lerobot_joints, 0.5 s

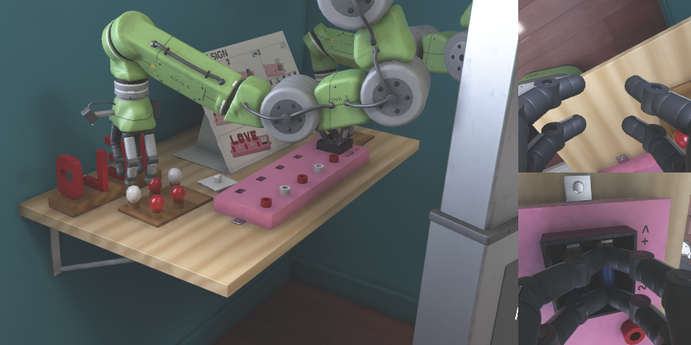R joints 5 8 61 18 130 126 -66, 508 -260 59, -25 -7 -97, -93 -26 26, 0, tips 18 -5 146, 18 8 146, -18 9 146, -18 -5 146. L joints 33 -26 85 54 119 149 -107, 401 407 176, 1 0 -100, 97 -23 1, 30, tips 18 23 147, 18 -23 147, -18 -23 147, -18 23 147. Torso joints 761. Base. Camera -692 1073 732, 68 -61 -40, -65 -76 4
{"right_j1.pos": 5.4, "right_j2.pos": 7.8, "right_j3.pos": 60.8, "right_j4.pos": 18.3, "right_j5.pos": 130.1, "right_j6.pos": 125.7, "right_j7.pos": -65.6, "right_grip.pos": 0, "right_thumb_x.pos": 18.3, "right_thumb_y.pos": -5.0, "right_thumb_z.pos": 145.5, "right_index_x.pos": 18.4, "right_index_y.pos": 8.0, "right_index_z.pos": 146.0, "right_middle_x.pos": -18.4, "right_middle_y.pos": 9.5, "right_middle_z.pos": 146.3, "right_ring_x.pos": -18.4, "right_ring_y.pos": -4.8, "right_ring_z.pos": 145.9, "left_j1.pos": 32.7, "left_j2.pos": -26.2, "left_j3.pos": 85.4, "left_j4.pos": 53.9, "left_j5.pos": 119.4, "left_j6.pos": 148.8, "left_j7.pos": -106.9, "left_grip.pos": 23, "left_thumb_x.pos": 18.4, "left_thumb_y.pos": 22.7, "left_thumb_z.pos": 146.8, "left_index_x.pos": 18.4, "left_index_y.pos": -22.9, "left_index_z.pos": 146.8, "left_middle_x.pos": -18.4, "left_middle_y.pos": -22.9, "left_middle_z.pos": 146.8, "left_ring_x.pos": -18.4, "left_ring_y.pos": 22.9, "left_ring_z.pos": 146.8, "t1.pos": 760.8, "forward.pos": 0.0, "left.pos": 0.0, "turn_left.pos": 0.0}

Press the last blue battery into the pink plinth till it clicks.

{"right_j1.pos": 5.5, "right_j2.pos": 5.9, "right_j3.pos": 62.2, "right_j4.pos": 19.4, "right_j5.pos": 128.8, "right_j6.pos": 127.2, "right_j7.pos": -66.9, "right_grip.pos": 0, "right_thumb_x.pos": 18.3, "right_thumb_y.pos": -12.8, "right_thumb_z.pos": 146.0, "right_index_x.pos": 18.4, "right_index_y.pos": 10.7, "right_index_z.pos": 145.1, "right_middle_x.pos": -18.4, "right_middle_y.pos": 10.6, "right_middle_z.pos": 145.4, "right_ring_x.pos": -18.4, "right_ring_y.pos": -10.1, "right_ring_z.pos": 145.8, "left_j1.pos": 32.6, "left_j2.pos": -26.3, "left_j3.pos": 86.1, "left_j4.pos": 53.4, "left_j5.pos": 119.1, "left_j6.pos": 149.0, "left_j7.pos": -107.0, "left_grip.pos": 24, "left_thumb_x.pos": 18.4, "left_thumb_y.pos": 22.8, "left_thumb_z.pos": 146.9, "left_index_x.pos": 18.4, "left_index_y.pos": -23.2, "left_index_z.pos": 146.9, "left_middle_x.pos": -18.4, "left_middle_y.pos": -23.2, "left_middle_z.pos": 146.9, "left_ring_x.pos": -18.4, "left_ring_y.pos": 23.2, "left_ring_z.pos": 146.9, "t1.pos": 758.9, "forward.pos": 0.1, "left.pos": 0.1, "turn_left.pos": 0.0}
